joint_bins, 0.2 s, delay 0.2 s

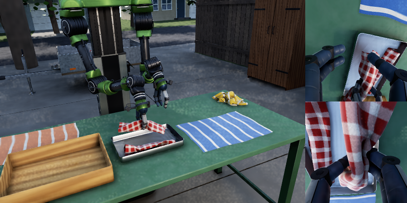R joints -27 18 91 -18 -73 -154, 590 -2 87, 0 0 -100, -100 0 0, 2, tips 0 -10 146, 12 9 147, -12 9 148. L joints -14 0 124 -16 -78 -161, 517 148 152, 14 0 -99, 98 14 14, 40, tips 0 29 146, 12 -28 147, -12 -28 146. Torso joints 638. Base. Camera 1608 -337 673, -86 34 -39, 38 92 -5

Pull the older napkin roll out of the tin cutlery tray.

128 128 132 128 124 127 0 128 128 128 128 128 128 128 128 128 128 128 128 128 128 128 80 128 128 128 128 128 128 128 128 128 128 128 128 128
